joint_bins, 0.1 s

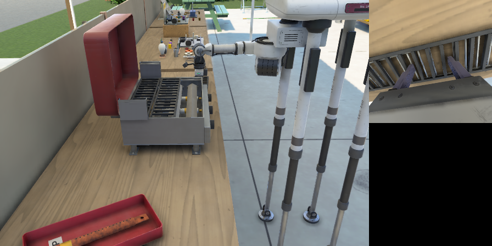R joints 105 87 -91 110 -93 90 9, 545 -359 17, 0 0 -100, -6 -100 0, 83. Torso joints 581. Base. Camera 553 1380 674, 4 -89 -45, -100 -3 -3

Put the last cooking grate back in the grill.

128 128 128 128 128 128 128 100 128 128 128 128
